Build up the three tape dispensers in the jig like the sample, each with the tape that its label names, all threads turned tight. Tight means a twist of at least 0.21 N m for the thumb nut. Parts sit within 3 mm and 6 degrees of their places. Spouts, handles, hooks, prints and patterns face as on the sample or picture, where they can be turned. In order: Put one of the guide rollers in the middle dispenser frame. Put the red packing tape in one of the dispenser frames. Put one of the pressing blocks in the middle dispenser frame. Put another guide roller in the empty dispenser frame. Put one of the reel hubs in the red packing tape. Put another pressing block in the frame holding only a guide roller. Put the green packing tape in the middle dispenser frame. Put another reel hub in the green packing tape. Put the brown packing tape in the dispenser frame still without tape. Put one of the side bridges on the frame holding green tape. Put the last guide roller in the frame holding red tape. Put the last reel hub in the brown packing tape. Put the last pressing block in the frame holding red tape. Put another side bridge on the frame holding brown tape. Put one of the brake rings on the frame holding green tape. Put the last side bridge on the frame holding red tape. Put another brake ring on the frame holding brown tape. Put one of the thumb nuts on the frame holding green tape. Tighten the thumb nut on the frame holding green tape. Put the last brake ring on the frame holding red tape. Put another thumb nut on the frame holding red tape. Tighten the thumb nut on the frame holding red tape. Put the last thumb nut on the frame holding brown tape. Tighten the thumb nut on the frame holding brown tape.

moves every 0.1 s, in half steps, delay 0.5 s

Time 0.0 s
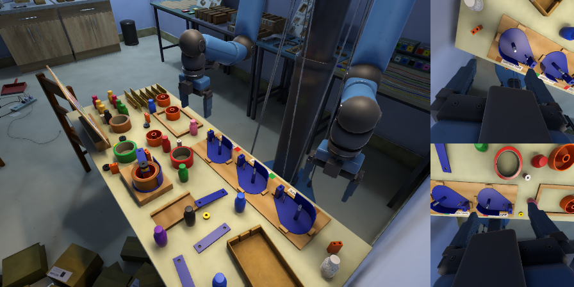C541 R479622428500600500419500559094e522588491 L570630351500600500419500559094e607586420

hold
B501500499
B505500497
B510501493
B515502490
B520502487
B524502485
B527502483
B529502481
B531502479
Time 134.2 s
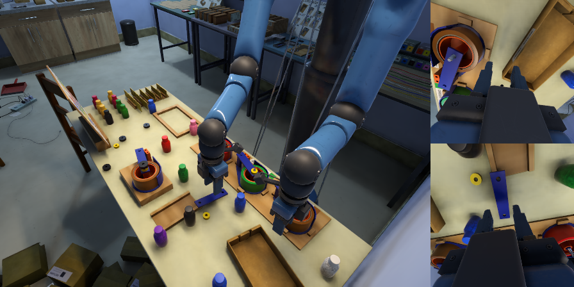C541 R494664375500600500439500579040e520593450 L544656338500600500431500428037e594606400

hold
R500502500
R497512497500506500500
R495522496500510500500
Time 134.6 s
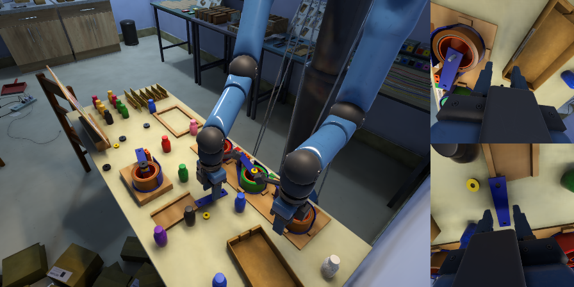C541 R494669375500600500439500579040e520592449 L544655338500600500431500428037e594606400

R497528497
R498526499
R500516500
hold
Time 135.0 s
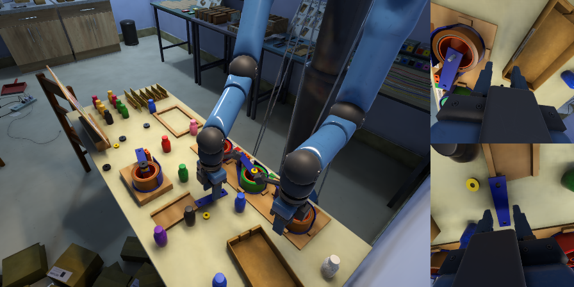C541 R494669375500600500439500579040e520592449 L544656338500600500431500428037e594606400

hold
R502498501500500500460
hold
hold
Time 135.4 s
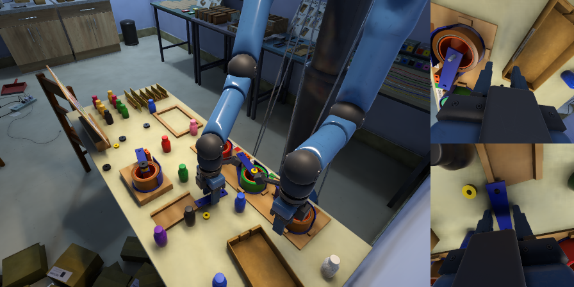C541 R493674374500600500442500582040e518590446 L544655338500600500431500428037e594606400

hold
R500500500
hold
hold
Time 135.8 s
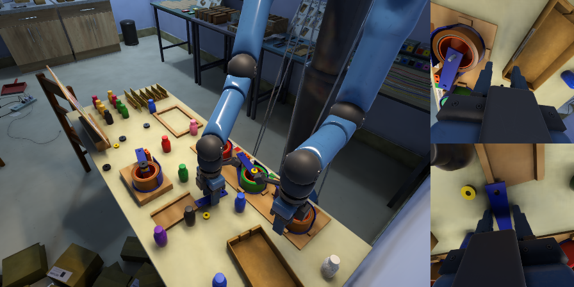C541 R493675375500600500442500582040e518590445 L544655338500600500431500428037e594606400

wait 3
R502502501
hold
hold
R502480501500498500500
R502456504500494500500
R501436514500484500500
R500426528500474500500
R501432543500468500500
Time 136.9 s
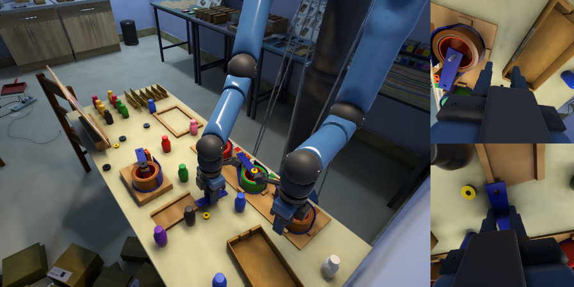C541 R493675375500600500442500582027e518590445 L544655338500600500431500428037e594606400

R502448551502466501500
R501464558502464501500
R501474561501464498500
R502482564504466498500
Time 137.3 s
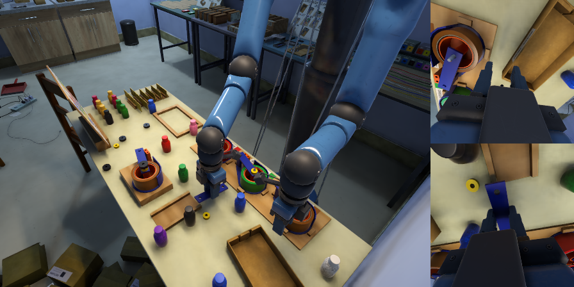C541 R494667376500600500437500578027e520593450 L544656338500600500431500428037e594606400

R502486567507466498500
R504492568507466498500
R503496568507466498500
R502498569507466498500
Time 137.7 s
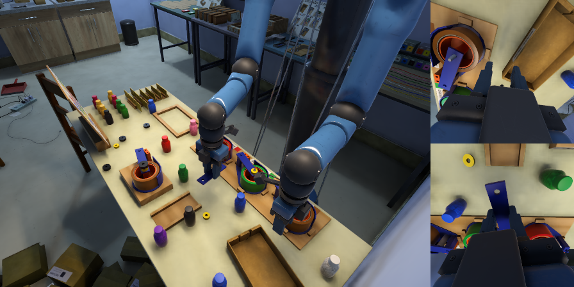C541 R494655386499600500420500559027e523599461 L544655338500600500431500428037e594606400

R502498569507468498500
R501500568508468499500
R502502567508466499500
R502502567506466499500
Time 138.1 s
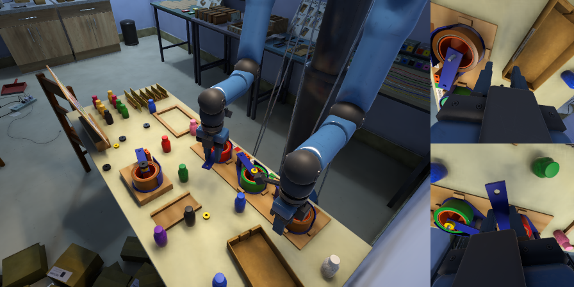C541 R494651401501600503407500536027e526603472 L544655338500600500431500428037e594606400

R502502564503466500500
R501502561502466501500
R500502557502466501500
R500504550500466500500
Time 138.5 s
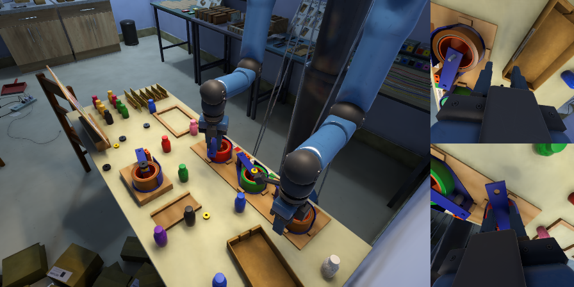C541 R495651416501600508401500511027e530606482 L544655338500600500431500428037e594606400

R501506540500470500500
R501506527502476501500
R500504513502484501500
R500504503500492500500
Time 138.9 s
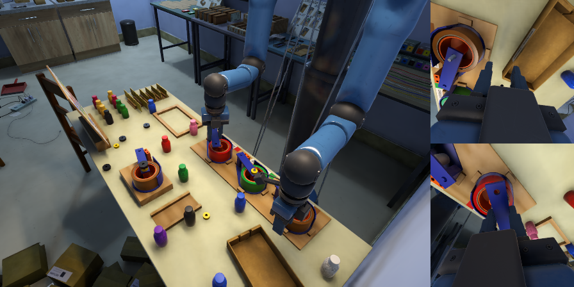C541 R495652431498599511401500485027e535607493 L544655338500600500431500428037e594606400

R500502500500496500500
hold
hold
R502508501 L484500507500494500500
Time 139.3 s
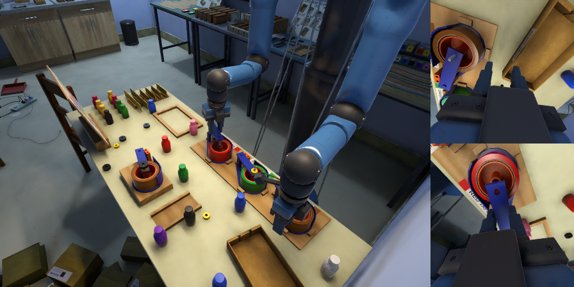C541 R495653440495599510407500463027e539607501 L544655338500600500431500428037e594606400

R500514500 L462500515500488500500
R500516500 L437502523500484500500
R500516500 L415502531500482500500
R500522500 L405500533500482500500
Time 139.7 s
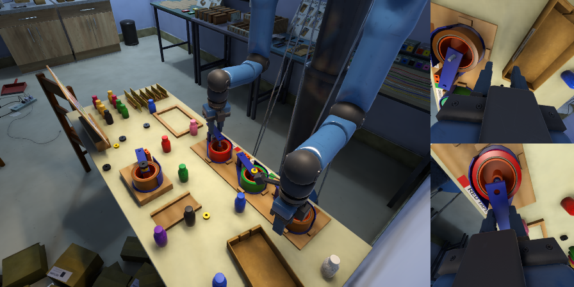C541 R495653440495599510409500459027e540607501 L544655338500600500431500428037e594606400

R500526500 L404500535502482501500
R500522500 L404500535502482501500
R500516500498500499500 L404500535499482502500
R500510500 L407504534499482502500
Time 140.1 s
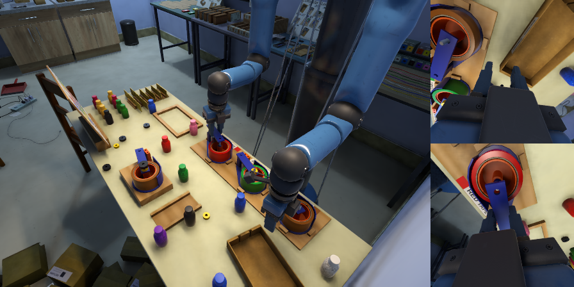C541 R495655440495599510409499459027e540607502 L538656340500600500435500424037e591605399

L412512534502482501500
L427532528502484501500
L445550519499486502500
L468552510499490502500
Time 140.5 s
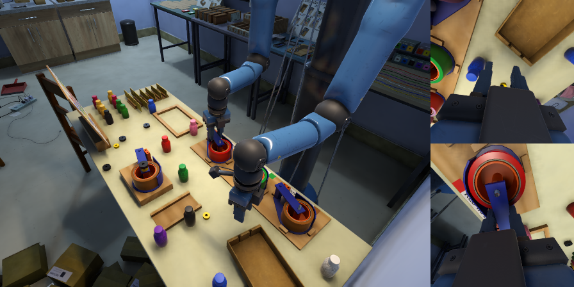C541 R495660440495599510409500459027e540607502 L517656348501600500447500415037e579602395

L489544504
L499526502502498501500
hold
hold
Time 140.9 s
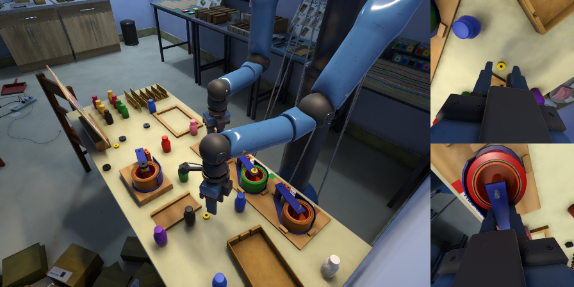C541 R495662440495599511409500459027e540607502 L496660356501600500460500408037e566596393

L501500498
R500502500498500499510
hold
hold
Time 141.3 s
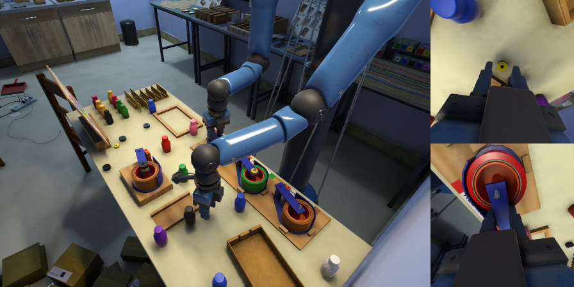C541 R495662440495599511409500459027e540607502 L492669358501600500465500406037e561593392

hold
hold
hold
hold
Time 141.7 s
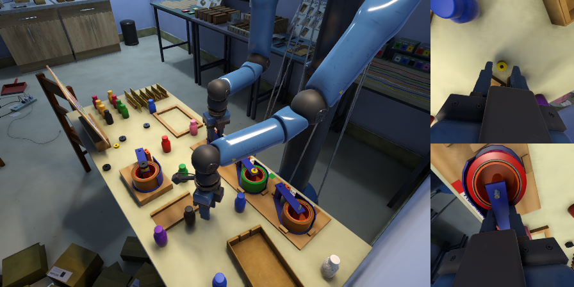C541 R495662440495599511409500459027e540607502 L492669357500600500465500406037e561593392

hold
R500498500 L500502500
R500484500 L500514500
R496472502500500500505 L500526500
R478472511500504500500 L500532500
R457480521500506500500 L500530500500500500463
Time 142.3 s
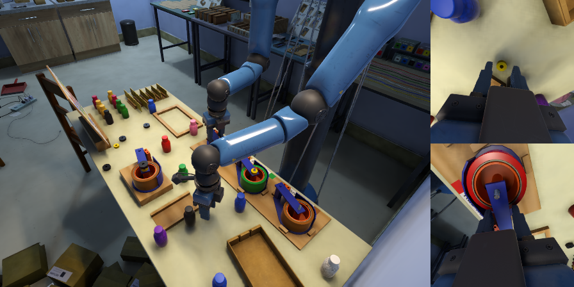C541 R495662440496599510409500459037e540607502 L492669357500600500465500406037e561593392

R433486530500508500500 L500518500
R417492538500508500500
R412494541500508500500
R412496541499506502500
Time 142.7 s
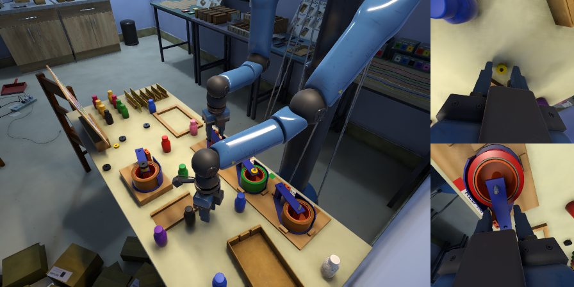C541 R494658441496599510409500459042e540607502 L492673357500600500465500406037e560592391

R410496540497506500500
R410498540496508499500
R410500540493508499500
R412500541493506499500
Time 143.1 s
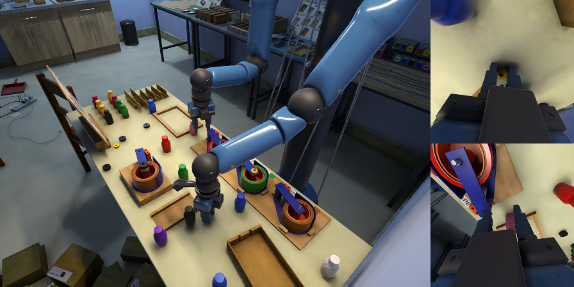C541 R479656448497599510407501465042e538607498 L492677357500600500465500406022e559591391

R410500540494506498500
R410500540496506499500
R412498541494506501500
R412500541497508500500
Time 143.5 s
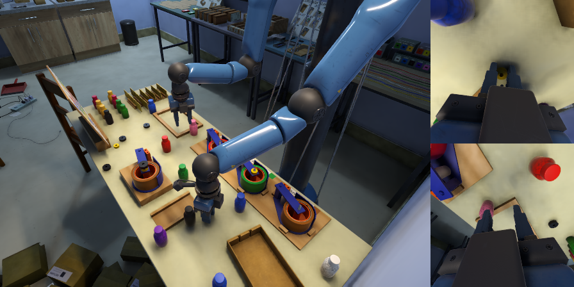C541 R459655457498600506405500470042e530607493 L492677357500600500465500406021e559591391

R413508539499508502500
R414516538499508502500
R425532534500506500500
R441546527502506501500
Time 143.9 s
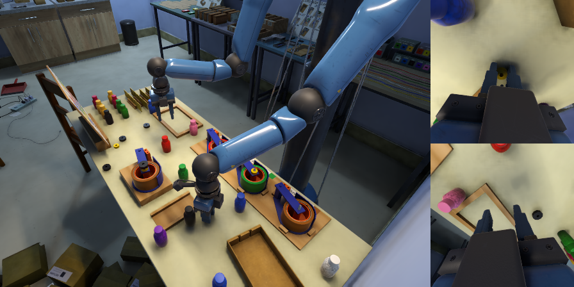C541 R439655465500600501403501474042e516605489 L492677357500600500465500406021e559591391

R466548516502506501500
R486540507
R497524500
hold
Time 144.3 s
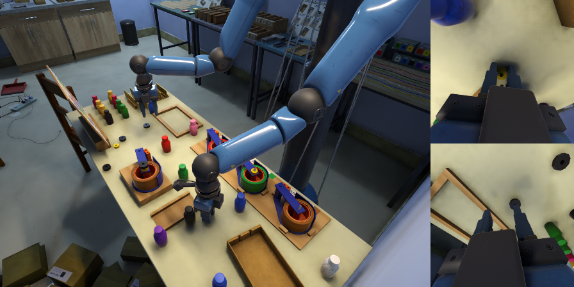C541 R420658474500600500402500480042e500600489 L492677357500600500465500406021e559591391

hold
hold
R501516498 L500480500
R503534497 L503456500
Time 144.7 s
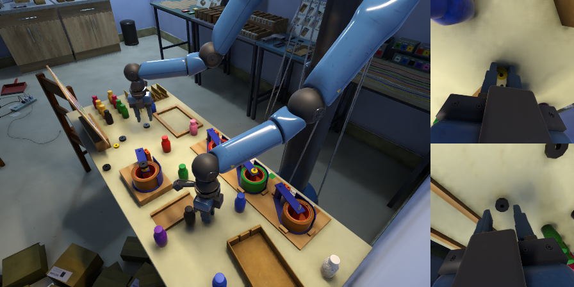C541 R413668478501600500401501483042e491595489 L491677357500600500465500406021e559591391

R503538500 L516434500
R502532501499500502460 L534422500
R500518500499500502460 L555426499
R501504498500500500460 L574436499
